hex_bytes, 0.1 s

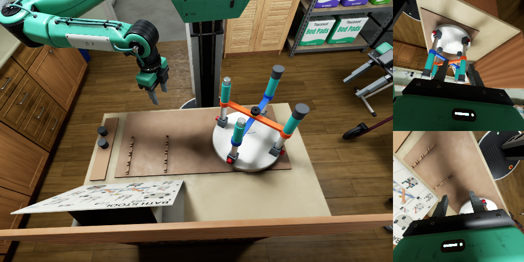R -155 488 471, 1 100 0, 40 0 92, 53. L 470 451 441, -63 76 -14, 21 0 -98, 50. Base. Camera 766, -5 84 54, 100 5 0

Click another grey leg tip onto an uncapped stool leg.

9197458BE8077FB81A8408008008008008008008C2800800800
